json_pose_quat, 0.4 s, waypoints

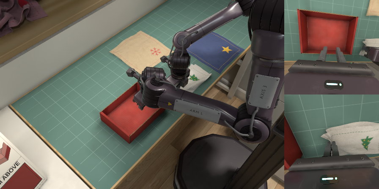R 356 86 13, 0 -8 -100, -2 -100 8, 4. L 365 298 118, 21 -8 -97, -1 -100 8, 30. Base. Camera -25 783 979, 39 -47 -79, -74 -67 3
{"right": {"position": [0.356, 0.086, 0.013], "rotation": [0.042, 0.999, -0.012, 0.003], "gripper": 0.004}, "left": {"position": [0.365, 0.298, 0.118], "rotation": [0.042, 0.993, -0.002, 0.106], "gripper": 0.030}, "base": [0.000, 0.000, 0.000]}

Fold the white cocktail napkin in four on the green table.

{"right": {"position": [0.356, 0.079, 0.009], "rotation": [0.044, 0.999, -0.014, 0.001], "gripper": 0.000}}
